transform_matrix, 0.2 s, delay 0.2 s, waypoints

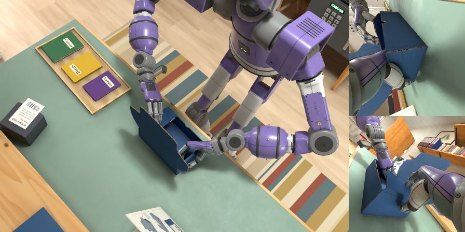R 402 -85 812, 43 48 -77, 34 70 63, 52, tips 15 14 125, 21 81 125, 4 81 125, -12 81 121. L 445 117 762, 82 9 -56, -8 100 4, 5, tips 12 -39 123, 21 -58 123, 4 -59 124, -13 -60 122. Base. Camera 961 435 2167, -40 -30 -87, -70 71 7
right matrix: -0.838 0.336 0.429 0.402 0.527 0.704 0.477 -0.085 -0.142 0.626 -0.767 0.812; gripper: 0.052; thumb: 0.015 0.014 0.125; index: 0.021 0.081 0.125; middle: 0.004 0.081 0.125; ring: -0.012 0.081 0.121
left matrix: -0.563 -0.082 0.822 0.445 -0.013 0.996 0.090 0.117 -0.826 0.040 -0.562 0.762; gripper: 0.005; thumb: 0.012 -0.039 0.123; index: 0.021 -0.058 0.123; middle: 0.004 -0.059 0.124; ring: -0.013 -0.060 0.122
base: 0.000 0.000 0.000

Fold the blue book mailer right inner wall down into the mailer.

right matrix: -0.858 0.240 0.455 0.403 0.453 0.770 0.449 -0.081 -0.243 0.591 -0.769 0.811; gripper: 0.051; thumb: 0.015 0.013 0.125; index: 0.021 0.080 0.126; middle: 0.004 0.080 0.125
left matrix: -0.525 -0.085 0.847 0.448 -0.009 0.995 0.095 0.116 -0.851 0.042 -0.524 0.755; gripper: 0.000; thumb: 0.017 -0.059 0.114; index: 0.020 -0.054 0.122; middle: 0.004 -0.054 0.122; ring: -0.013 -0.056 0.121
